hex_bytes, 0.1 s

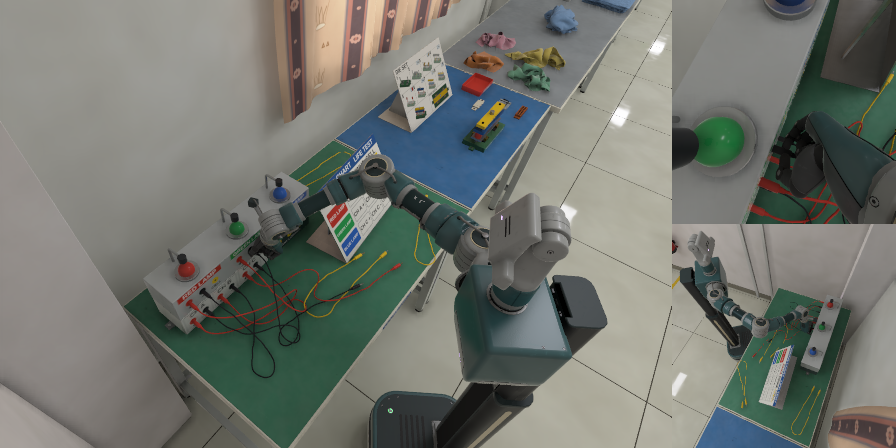R -210 1122 824, -63 75 -18, 49 57 65, 0, tips 15 37 105, 19 56 108, 7 45 63, -10 43 56, -22 41 51. Base. Camera 1249, 4 76 65, 100 -5 0

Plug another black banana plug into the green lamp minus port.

800800800800800800FF4800800800800800800800800800800800800800800800800800800
